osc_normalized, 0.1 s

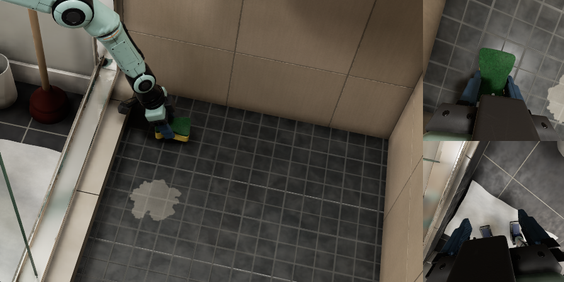R 298 0 313, 0 0 -100, 0 -100 0, 94. L 196 637 141, 21 30 -93, 81 -58 0, 47. Camera 1151 -13 1766, -43 37 -82, 55 83 8

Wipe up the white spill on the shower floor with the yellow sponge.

[0.000, 0.000, 0.000, 0.000, 0.000, 0.000, -1.00, -0.018, 0.016, -0.040, -0.002, 0.005, 0.008, 0.04]
